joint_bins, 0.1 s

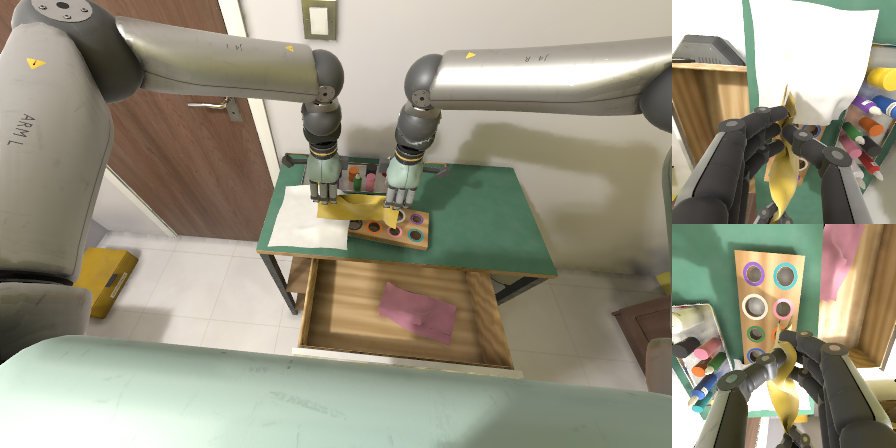R joints 106 21 -115 92 -71 14 -20, 559 -108 976, -1 -1 -100, -100 0 1, 0, tips 0 -6 144, 23 4 145, 0 11 147, -23 5 145. L joints 105 16 -113 89 -71 15 -19, 560 72 977, 0 -1 -100, 100 -2 0, 1, tips 0 7 143, 23 -5 145, 0 -11 147, -23 -6 146. Torso joints 776. Base. Head 5 56. Camera 128 10 1490, 55 5 -83, 9 -100 0

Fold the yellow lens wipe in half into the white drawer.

128 134 129 138 128 125 132 1 128 128 128 128 128 128 128 128 128 128 128 128 127 127 130 135 128 125 135 0 128 128 128 128 128 128 128 128 128 128 128 128 128 128 128 128 128 128
